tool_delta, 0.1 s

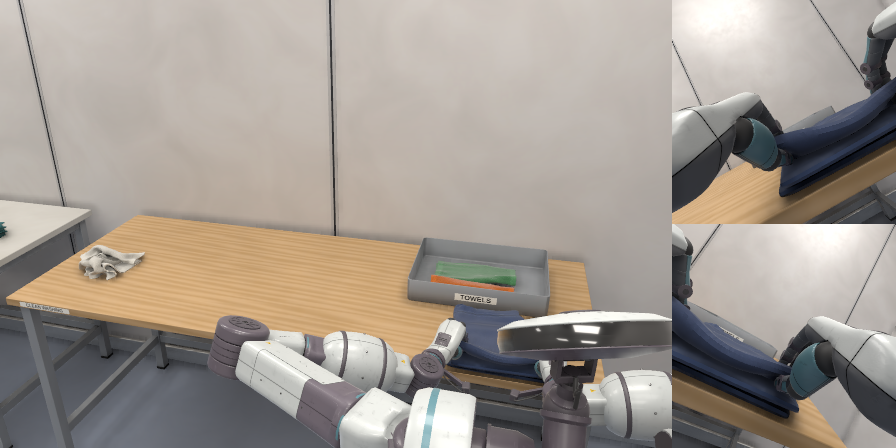R 522 935 1261, 18 65 74, 21 -76 62, 12, tips 22 42 153, 30 74 154, 6 75 154. L 321 935 1335, 38 64 67, -27 77 -58, 0, tips 20 -42 155, 30 -63 155, 6 -62 154. Base. Camera 1799, -1 40 92, 100 2 0

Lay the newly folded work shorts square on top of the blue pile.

R500503499500500500507t499496500i500503500m500502500 L500500500500500500501t503472491i499513494m500506497 B500500500
